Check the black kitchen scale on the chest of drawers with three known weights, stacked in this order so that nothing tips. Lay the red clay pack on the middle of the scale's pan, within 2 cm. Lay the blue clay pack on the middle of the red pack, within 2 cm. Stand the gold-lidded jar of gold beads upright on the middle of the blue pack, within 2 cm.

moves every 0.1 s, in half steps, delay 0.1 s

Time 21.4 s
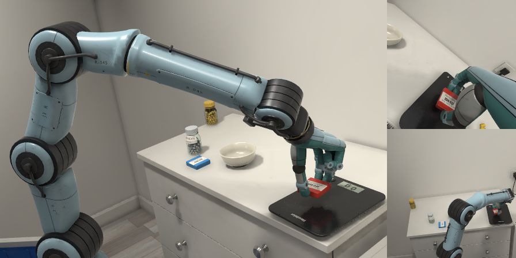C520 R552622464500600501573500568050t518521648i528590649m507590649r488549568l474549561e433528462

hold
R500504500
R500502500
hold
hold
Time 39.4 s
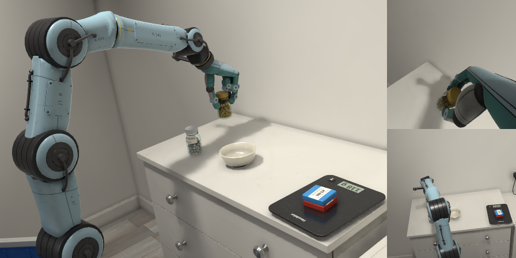C520 R510606592500600500574500567040t518527648i528585649m507584648r488549568l474549561e420526490

R547492363
R545492364
R545492364
R545494364
R545492364e479490468
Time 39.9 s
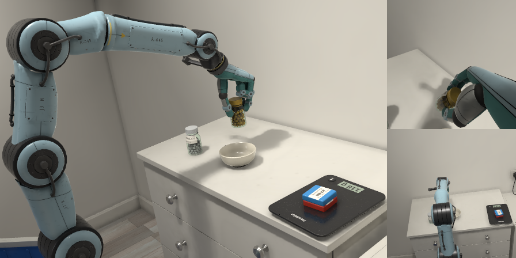C520 R519604564500600500574500567040t518527648i528585649m507584648r488551567l474549560e414524478

R544494363
R546494362
R546494362
R547494363
R545492364
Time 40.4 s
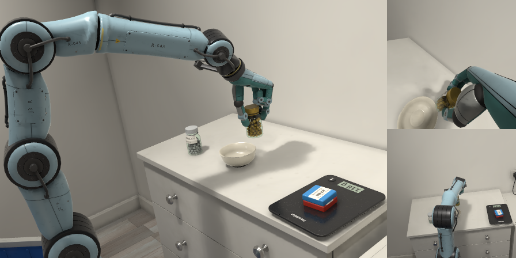C520 R529603536500600501574499567040t518527648i528585649m507584648r488551567l474549560e410522472

R545494364
R544494363
R547494363
R547494363
R547494363
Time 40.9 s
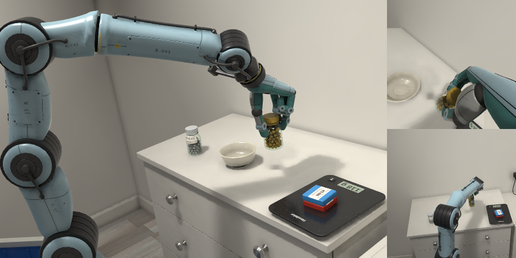C520 R538602508500600501574499567040t518527648i528585649m507584648r488551567l474549560e412523471

R544494363498500501500
R544496363
R545498364
R546504366
R540516378
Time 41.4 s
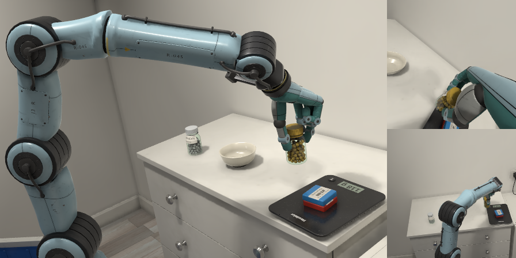C520 R547601480500600501574500567040t518527648i528585649m507584648r488551567l474549560e420523468

R535528394
R524538425
R516542453
R507530478
R502518490
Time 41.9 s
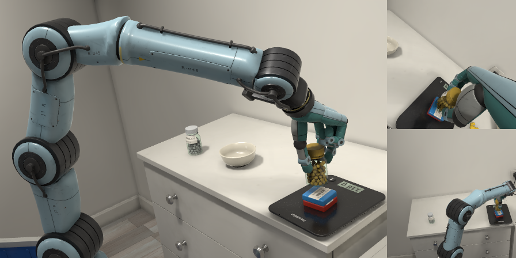C520 R553607463500600500574500567040t518527648i528585649m507584648r488551567l474549560e430526463

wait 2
R500500500
hold
R500502500
R499510498
R499514498
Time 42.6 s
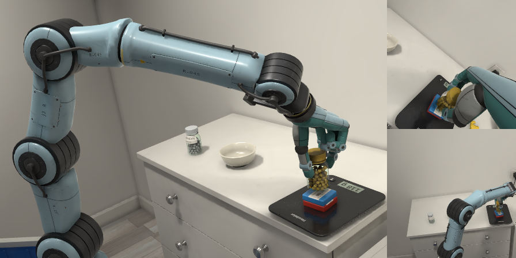C520 R553609462500600500574500567040t518527648i528585649m507584648r488551567l474549560e430526463

R499516498
R500512500t500509498i500496499m500496499
R500510500t501500500i500499500m500499500
Rt500499500i500501500m500501500
hold
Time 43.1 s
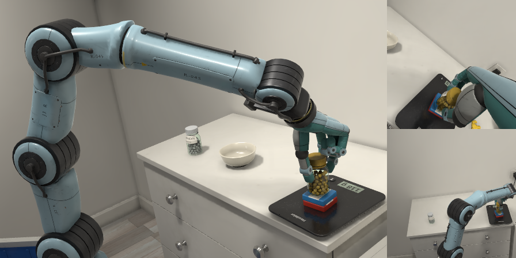C520 R553612462500600500574500567041t518526648i528586649m507585649r488551567l474549560e431526463

R500500500t499500500i500501500m500501500
R500496500t500499500i500501500m500501500
R500486500t500495500i500505500m500505500r500500501l500500501
R500470500t500490500i500509500m500509500r500498505l501497503
R498448501t500488500i500511500m500512500l501498506
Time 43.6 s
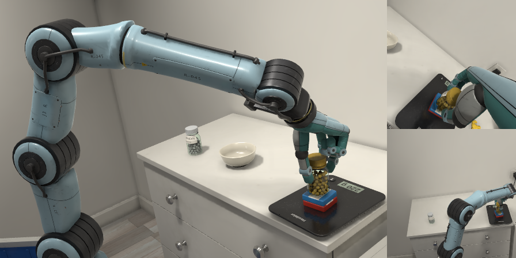C520 R553612462500600500574500567046t518524648i528588649m508587649r488551567l474549561e431526463

R498426501t500490500i500510500m500510500r500497505l501499504
R496408497i500505500r500497504l500500503
R492394493r500498504l500500502
R483394484
R471404474r500500502l500500502
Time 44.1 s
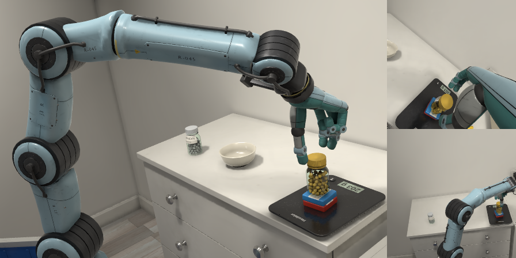C520 R552597461500600500574500567071t517511648i528600649m508600649r488546575l474547567e428525463

R466420468r500501502l500500502
R466438468
R471456474l501500502
Rr500501501
hold
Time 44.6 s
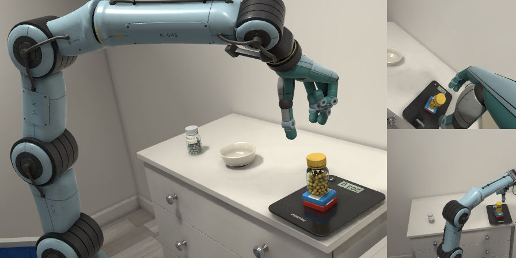C520 R546581456500600500575500567072t517511648i528600649m508600649r488547578l474547569e422523463

hold
hold
Rl500499501
hold
hold
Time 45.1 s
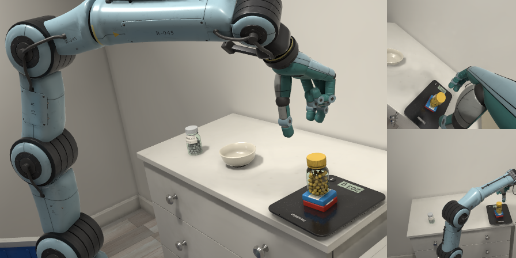C520 R545580455500600500574500567072t517510648i528600649m508600649r488548578l475547570e422523464

hold
hold
hold
hold
hold
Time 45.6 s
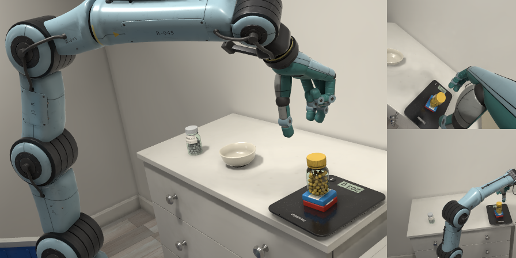C520 R545580455500600500574500567072t517510648i528600649m508600649r488548578l474546571e422523464

done
